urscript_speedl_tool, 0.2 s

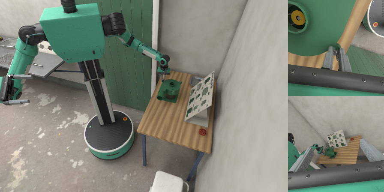R -539 505 547, 98 11 17, 11 40 -91, 110. L 158 995 1181, 0 100 -2, -98 0 17, 13. Base. Camera 1151, -1 72 70, 100 2 0

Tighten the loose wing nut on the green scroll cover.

speedl(in_tool([0.000, 0.000, 0.000, 0.00, 0.00, 0.00]), a=5) # right
rq_move(0) # right
speedl(in_tool([0.000, 0.000, 0.000, 0.00, -0.02, 0.69]), a=5) # left
rq_move(255) # left
set_base([0.000, 0.000, 0.00])
